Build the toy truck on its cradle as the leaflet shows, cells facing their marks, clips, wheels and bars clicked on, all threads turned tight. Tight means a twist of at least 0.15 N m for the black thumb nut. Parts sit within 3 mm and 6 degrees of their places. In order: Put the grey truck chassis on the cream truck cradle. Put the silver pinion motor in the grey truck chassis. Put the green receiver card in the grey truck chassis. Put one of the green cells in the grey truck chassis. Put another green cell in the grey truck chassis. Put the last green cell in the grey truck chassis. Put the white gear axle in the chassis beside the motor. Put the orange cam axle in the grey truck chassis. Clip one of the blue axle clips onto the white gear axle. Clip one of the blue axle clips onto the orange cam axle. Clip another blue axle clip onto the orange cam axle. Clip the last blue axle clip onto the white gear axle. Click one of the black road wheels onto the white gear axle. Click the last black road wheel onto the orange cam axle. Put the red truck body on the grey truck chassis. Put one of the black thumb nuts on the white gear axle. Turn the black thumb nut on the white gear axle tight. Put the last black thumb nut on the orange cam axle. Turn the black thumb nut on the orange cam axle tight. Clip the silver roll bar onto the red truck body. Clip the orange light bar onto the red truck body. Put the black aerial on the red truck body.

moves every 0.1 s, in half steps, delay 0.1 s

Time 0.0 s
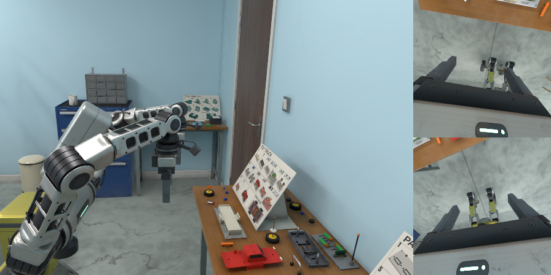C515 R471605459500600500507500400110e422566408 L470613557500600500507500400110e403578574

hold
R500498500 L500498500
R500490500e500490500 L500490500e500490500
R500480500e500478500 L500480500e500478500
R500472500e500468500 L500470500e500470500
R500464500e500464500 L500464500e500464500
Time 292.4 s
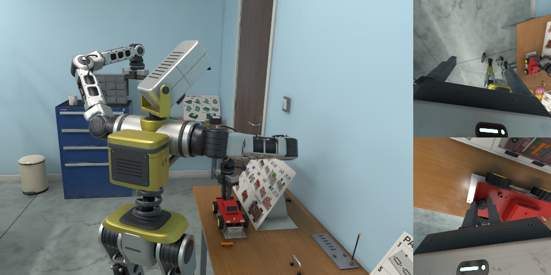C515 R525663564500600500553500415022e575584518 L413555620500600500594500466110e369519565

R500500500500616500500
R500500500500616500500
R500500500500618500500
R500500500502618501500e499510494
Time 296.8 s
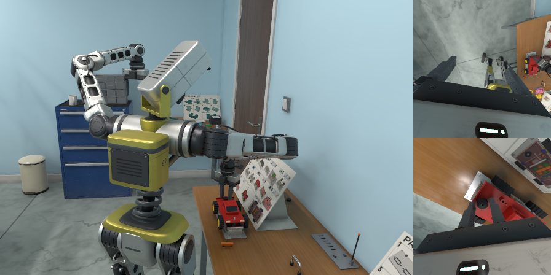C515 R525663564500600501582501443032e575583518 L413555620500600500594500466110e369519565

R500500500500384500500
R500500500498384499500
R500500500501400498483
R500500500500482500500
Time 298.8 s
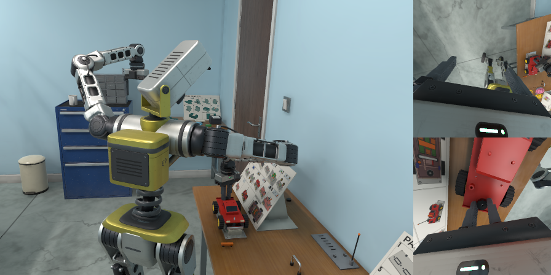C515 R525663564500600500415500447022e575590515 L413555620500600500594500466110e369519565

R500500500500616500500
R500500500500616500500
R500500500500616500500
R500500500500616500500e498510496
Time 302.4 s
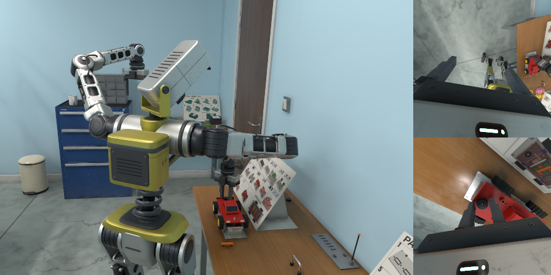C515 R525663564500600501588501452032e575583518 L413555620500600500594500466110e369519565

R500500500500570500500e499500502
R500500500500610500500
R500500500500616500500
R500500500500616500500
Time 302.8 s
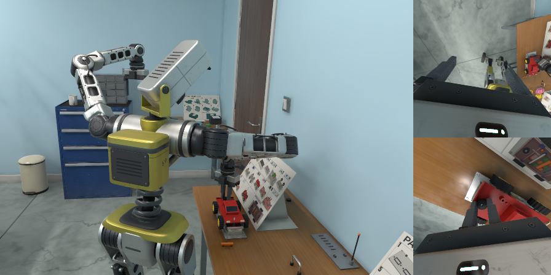C515 R525663565500600501570501429022e575583518 L413555620500600500594500466110e369519565

R500500500500616500500
R500500500499616502500
R500500500499616502500
R500500500500616500500e500508497
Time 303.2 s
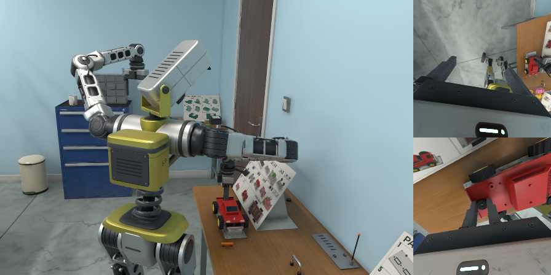C515 R525663564500600501489501401022e575587516 L413555620500600500594500466110e369519565

R500500500500616500500
R500500500500616500500
R500500500500616500500
R500500500499618502500
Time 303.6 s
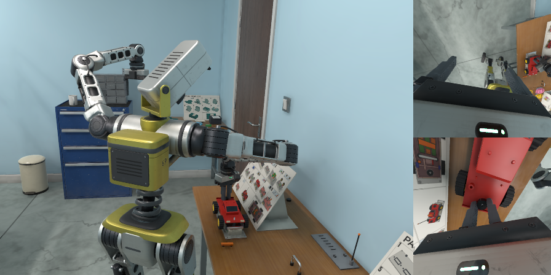C515 R525663564500600501416501446022e575589515 L413555620500600500594500466110e369519565

R500500500499618502500e499510494
R500500500500616500500
R500500500500616500500
R498500499500616500500
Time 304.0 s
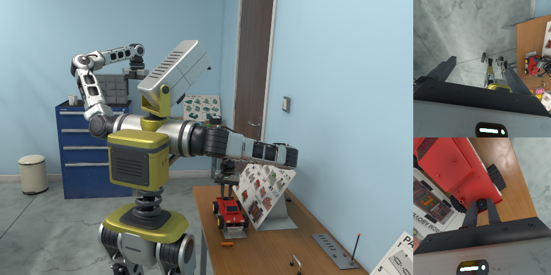C515 R525663564500600500405500532022e574592514 L413555620500600500594500466110e369519565

R498500499500616500500e499512494
R498500499500616500500
R498500499500612500500
R500500500502586501500
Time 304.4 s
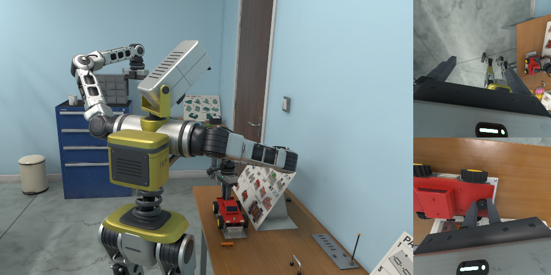C515 R525663564500600500465500594022e574596513 L413555620500600500594500466110e369519565

R500500500500458500500
hold
hold
hold
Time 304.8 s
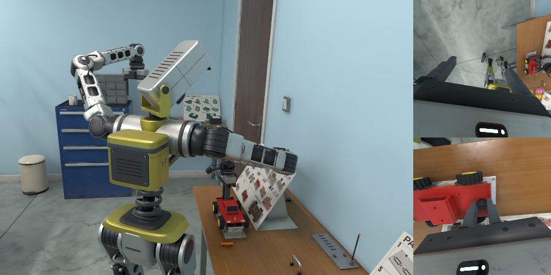C515 R525663564500600500468500595022e574596512 L413555620500600500594500466110e369519565

hold
R503500500500498500510
hold
R502500501
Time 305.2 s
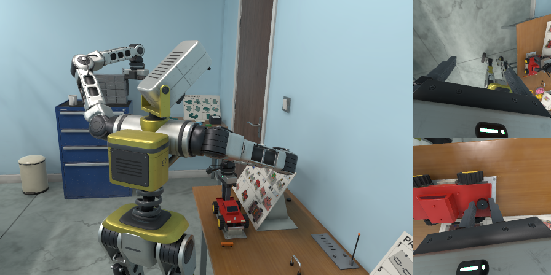C515 R525663564500600500467500594032e574596512 L413555620500600500594500466110e369519565

hold
R500494500
R498484499
R498472499
R500458500
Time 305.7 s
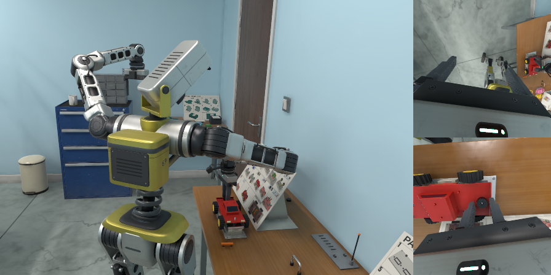C515 R525662564500600500467500594032e574596512 L413555620500600500594500466110e369519565

R502458501
R500472500
hold
R500506500
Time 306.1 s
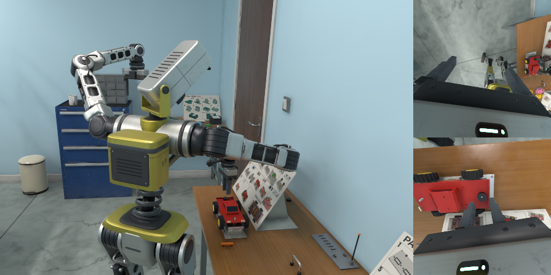C515 R525654564500600501467499594032e575593512 L413555620500600500594500466110e369519565

R500512500
hold
hold
hold
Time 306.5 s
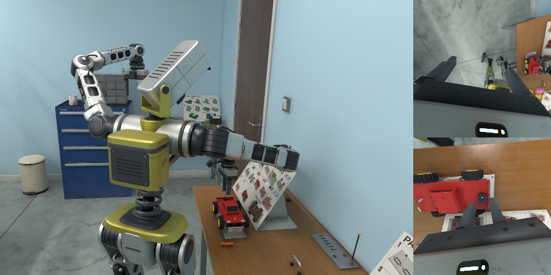C515 R525655564500600500467500594032e575593512 L413555620500600500594500466110e369519565

B500500504
B500500517
B500500535
R497500500 L496500499 B500500550
B500500559
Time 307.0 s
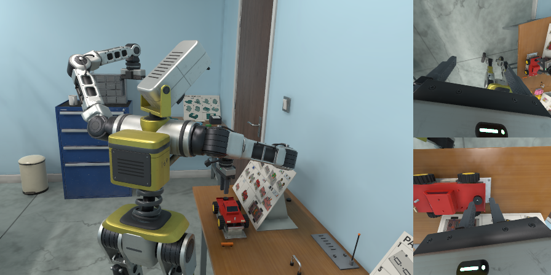C515 R522655568500600500462500592032e574593519 L406555618500600500596500471110e366519561

R499500502 B500500561
L500500500 B500500557
B500500547
B500500531
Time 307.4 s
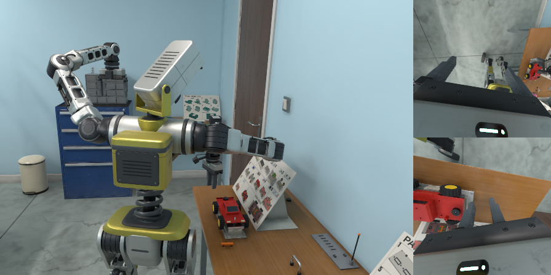C515 R507655580500600500445500584032e567593541 L384555607500600500599500489110e355519544

R502500499 L503500500 B501500513
R504500499 L504500502 B509500501
B523500497
B535500496
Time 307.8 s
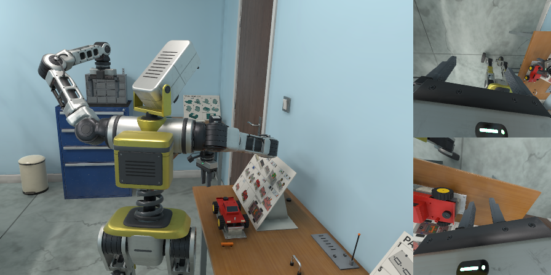C515 R502655583500600500441500581032e564593549 L378555603500600500600500495110e352519540

B539500496
B531500497
B515500499
hold
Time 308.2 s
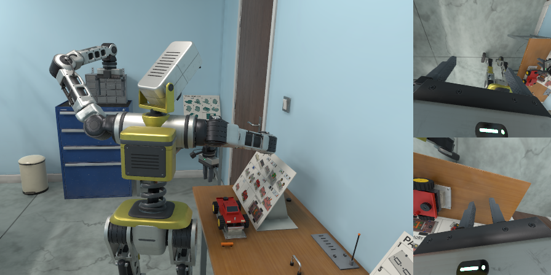C515 R504655599500600500442500581032e566593562 L380555622500600500600500494110e354519556

R498498494502500499500
R499500498
hold
hold
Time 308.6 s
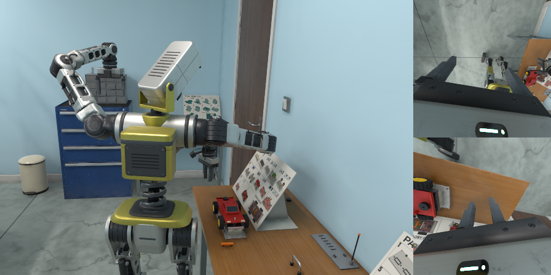C515 R504655599500600501442500581032e566593563 L380555621500600500600500494110e354519557

hold
R508488501500498500500
R518472504500496503500
R533448507501492504500
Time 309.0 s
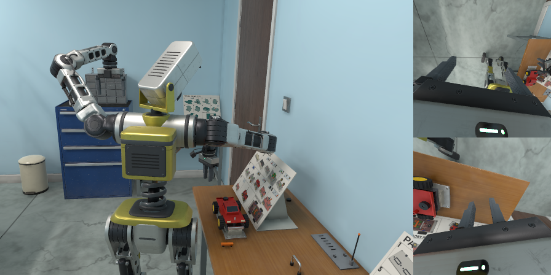C515 R505654599501600501441500581032e566593563 L380555621500600500600500494110e354519557

R546428510499488506503
R553418512499484506500
R557414514499484506500
R558412513498486507500
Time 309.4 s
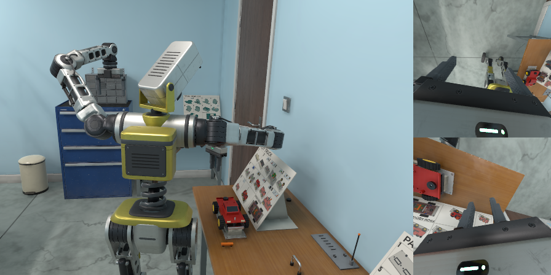C515 R514639601497600501434497575035e572585556 L380555621500600500600500494110e354519557

R557412511498486507500
R557414511499484506500
R558414513499484506503
R561416513498486504500
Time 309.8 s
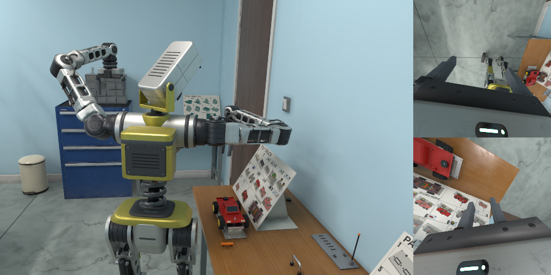C515 R527620604492600499426494567035e577578550 L380555621500600500600500494110e354519557

R565424512500486503500
R577446511502484499500
R591470510505484493500
R601494510510486490500
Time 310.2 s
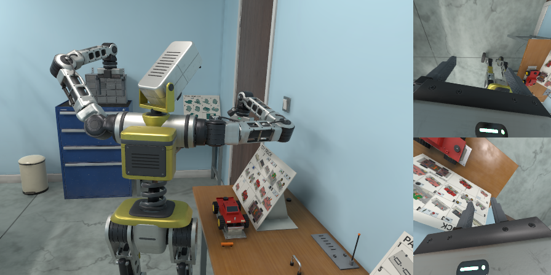C515 R542603607490599498419493558038e578573547 L380555621500600500600500494110e354519557

R607512510513488487500
R609520509515488486500
R607520507515486486500
R609520509515486486500
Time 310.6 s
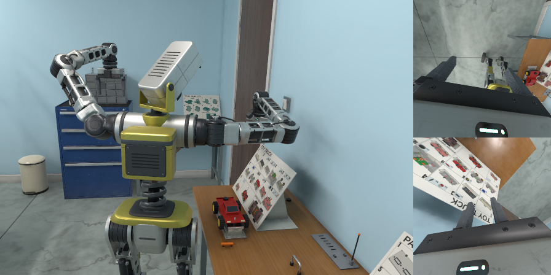C515 R562604609497600505414495550038e580573539 L380555621500600500600500494110e354519557

R607520510515486486500
R604522510514486489500
R596526509513482490500
R573536506506474495500
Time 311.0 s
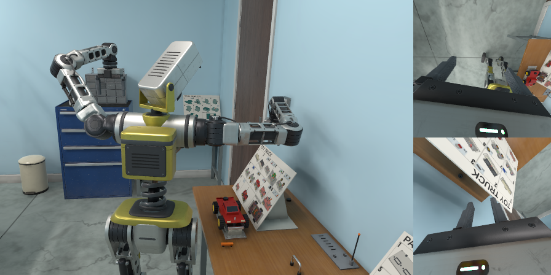C515 R589609611505598517408498539038e582573532 L380555621500600500600500494110e354519557

R550548502499466498500
R524562499488454501500
R506572495478446504500e494510538
R499576496475442504500
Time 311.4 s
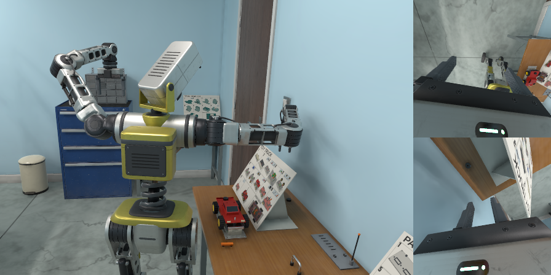C515 R601619612502599516401499513038e581575534 L380555621500600500600500494110e354519557

R498576494476440501500
R498580491473440498500
R501578492472440494500
R502576493474438490500
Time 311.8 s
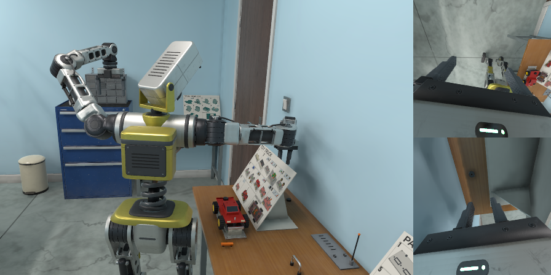C515 R601637610497600495405496469038e578579545 L380555621500600500600500494110e354519557

R505574493477438490500
R508570491485438491500
R513564487492436493500
R518552484503434500500
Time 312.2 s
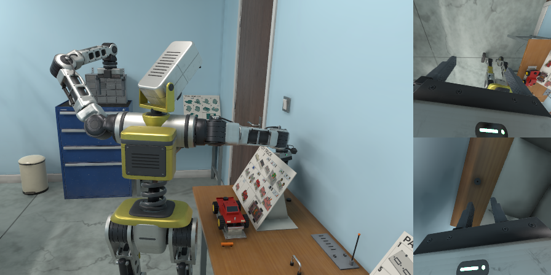C515 R602653608511597480430494429038e575585552 L380555622500600500600500494110e354519557

R518542481510436510500
R519534475514438517500
R519530475513438520500
R516528478509444518500
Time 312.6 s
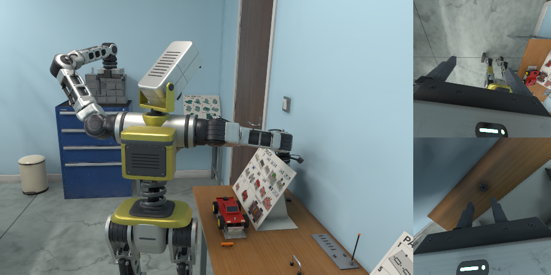C515 R606664604512599492472496404038e578586544 L380555621500600500600500494110e354519557

R512524480505452516500
R509516485504466512500
R505508491503480508500
R502504496501490504500
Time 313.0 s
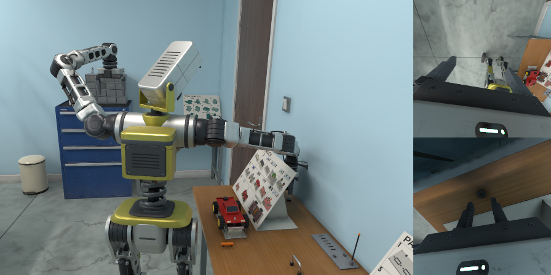C515 R609669600502600500508500400038e579586540 L380555621500600500600500494110e354519557

hold
hold
hold
hold
Re501492504
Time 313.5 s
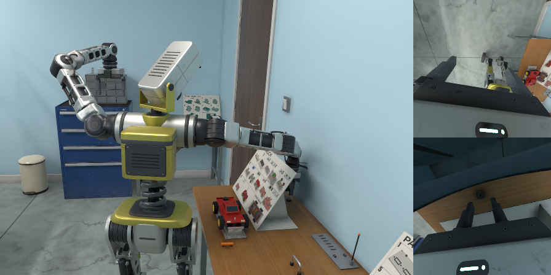C515 R609669599500600500513500401038e579587540 L380555621500600500600500494110e354519557

hold
Re502484509
hold
Re501484507
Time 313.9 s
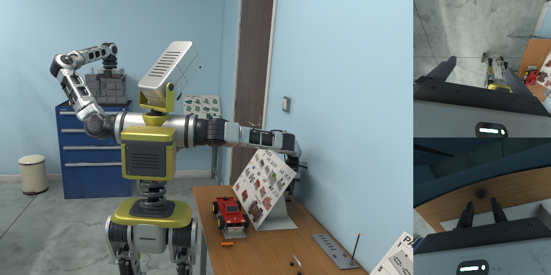C515 R609669599500600500513500401038e579585541 L380555621500600500600500494110e354519557

Re500482510
Re500482513
hold
Re499484511
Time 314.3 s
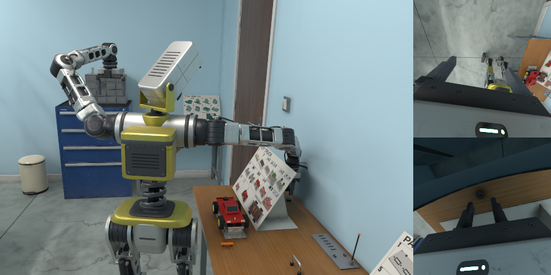C515 R609669599500600500513500401038e579581543 L380555621500600500600500494110e354519557

R500500500
Re497484510
Re498484517
Re495480514
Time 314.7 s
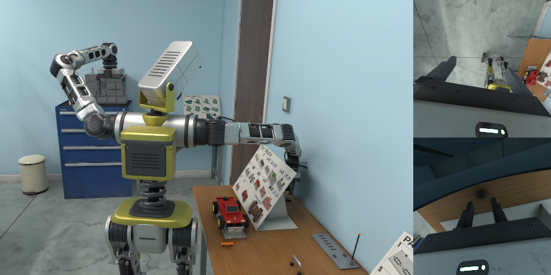C515 R609669599500600500513500401038e578578545 L380555621500600500600500494110e354519557

Re495482514
hold
hold
R500502500
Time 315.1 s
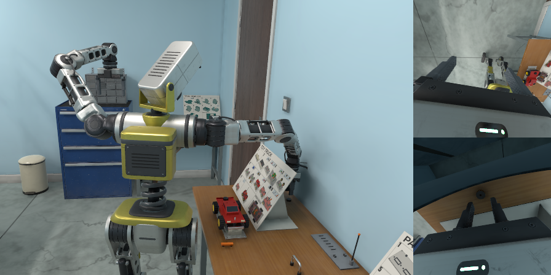C515 R609669599500600500513500401038e578575548 L380555621500600500600500494110e354519557

R504512502
R505524503
R504534505e492532516
R504538505e490536513
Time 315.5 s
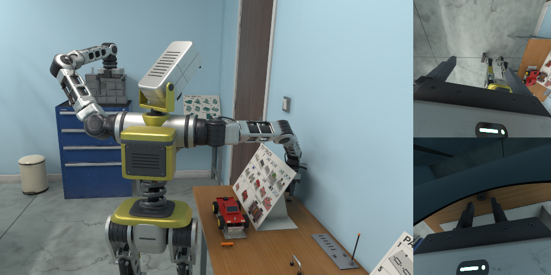C515 R610672599500600500513500401038e577577550 L380555621500600500600500494110e354519557

R503532500e493532511
R501522502
R500512500
hold
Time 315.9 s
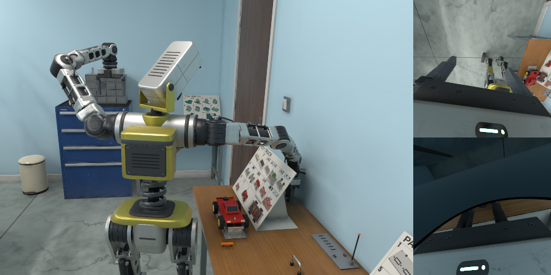C515 R610679600500600500513500401038e575583552 L380555621500600500600500494110e354519557

hold
R502500499
R502500499499500498462
hold
hold
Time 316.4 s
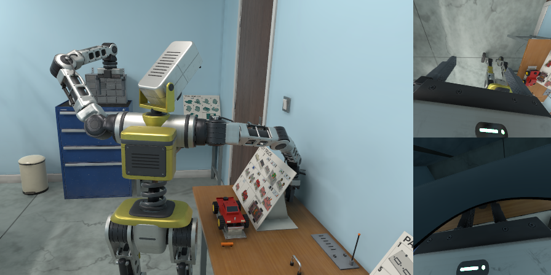C515 R610679600500600500513500401022e575584552 L380555621500600500600500494110e354519557

hold
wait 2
R497490500
R494480499500502500500
R485478497499508498500e513484475
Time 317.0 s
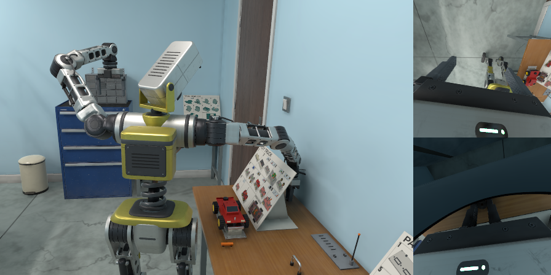C515 R610679600500600500513499401022e575583552 L380555621500600500600500494110e354519557

R476480496499516498500e514484469
R471470495496532501500e512482473
R468458495494550505500
R471448495492562506500
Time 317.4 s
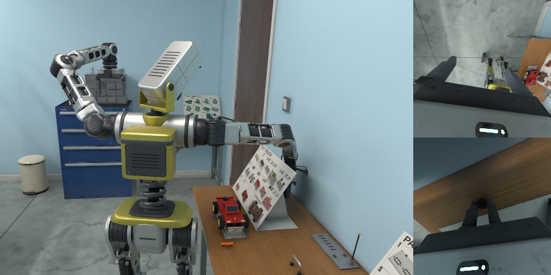C515 R605673599501600498499498400022e578579546 L380555621500600500600500494110e354519557

R473440495492566509500
R475432497493562513500
R479424499494556515500
R488414501499540508500
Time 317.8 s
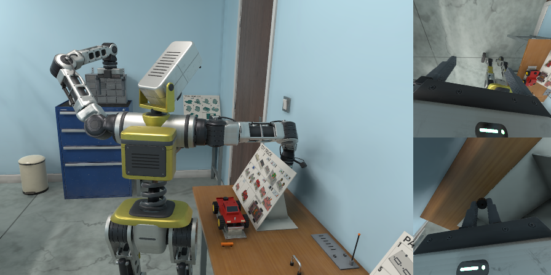C515 R599660598492600494453491412022e580574541 L380555621500600500600500494110e354519557

R494408502503522500500
R496402501504506492500
R492398503505490486500
R487398505505474486500
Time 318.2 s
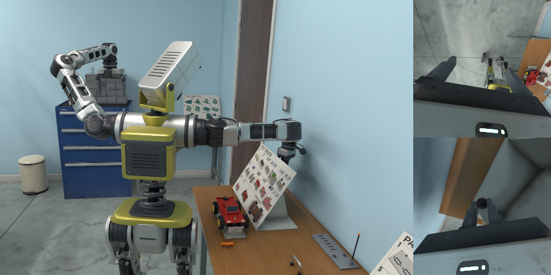C515 R597639598490599497437492423022e582571532 L380555621500600500600500494110e354519557

R478400504504462489500
R468406505504448492500
R459418506502438496500
R453440509499434498500
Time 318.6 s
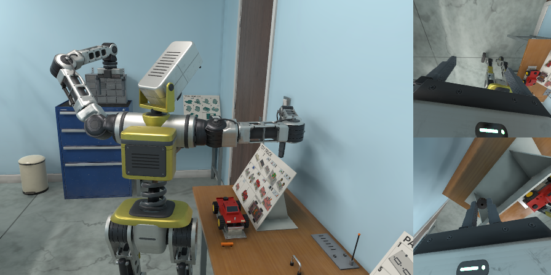C515 R593617599500600501461500408022e582569528 L380555621500600500600500494110e354519557

R449460509500434500500
R445478508500432500500
R442492507498432501500e496488508
R437506506498432501500e498486507
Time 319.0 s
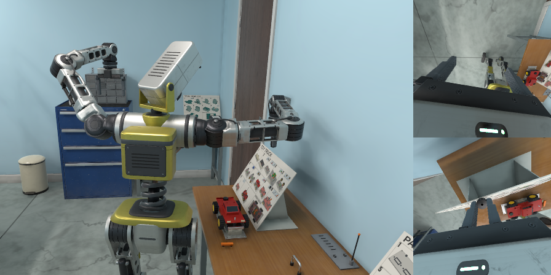C515 R581607601501600501511501401022e582567530 L380555621500600500600500494110e354519557

R431514506500432500500e499496508
R427524504500432500500e499500511
R425530505501434502500
R424534504500434503500
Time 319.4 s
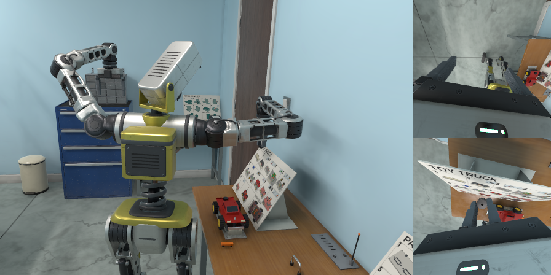C515 R566609602501600500560500420022e581566532 L380555621500600500600500494110e354519557

R421538503498432501500
R418540506500432500500
R415542505500434500500
R411546503500436500500e486488547
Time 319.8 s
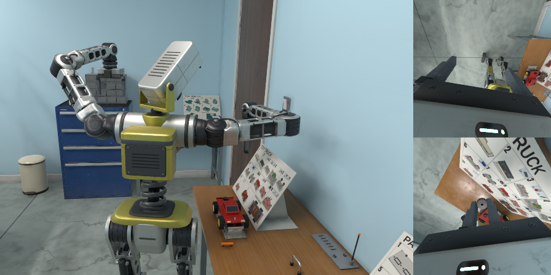C515 R551617603500600500589500455022e580565538 L380555621500600500600500494110e354519557

R407550501503438500500
R407550501503444500500
R408550499500448500500
R409552500500450500500
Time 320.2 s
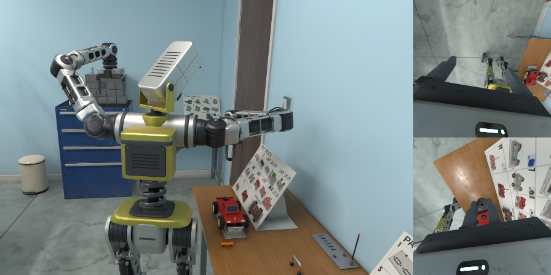C515 R528629603501600501600499508022e576564550 L380555621500600500600500494110e354519557

R409554500500450500500
R410554502501450502500e453510573
R416550503501450502500e449512568
R428542503498456501500e453514557
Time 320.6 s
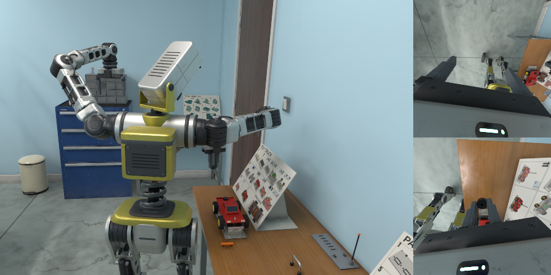C515 R508641603501600501589499546022e567565567 L380555621500600500600500494110e354519557

R443534502498464501500e456516545
R463522501501474502500e474510525
R480512500500484500500
R491504502
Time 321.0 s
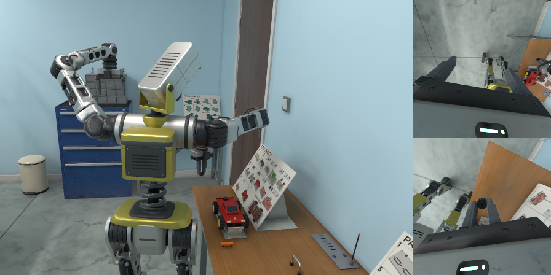C515 R495649603500600501572500569022e557569577 L380555622500600500600500494110e354520557

R497502500500498500500
R500500500
hold
hold
